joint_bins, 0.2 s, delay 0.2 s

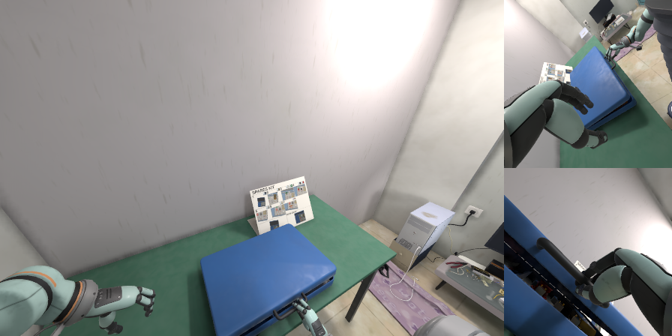R joints -22 -1 20 71 -44 62 11, 293 -355 877, 87 -5 -49, 49 -2 87, 0, tips 14 35 103, 21 42 105, 4 40 104. L joints 62 63 -66 121 104 -59 3, 365 93 1148, 0 0 -100, -17 99 0, 40, tips 12 -13 104, 18 -66 105, 3 -66 105. Torso joints 447. Base. Head -29 26. Camera 74 -46 1611, 79 -43 -44, -48 -88 0

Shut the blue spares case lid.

129 129 128 124 128 131 126 0 128 128 128 128 128 128 128 127 127 128 128 128 128 128 128 128 128 128 128 128 128 128 128 128 128 128 128 128 128 128 128 128
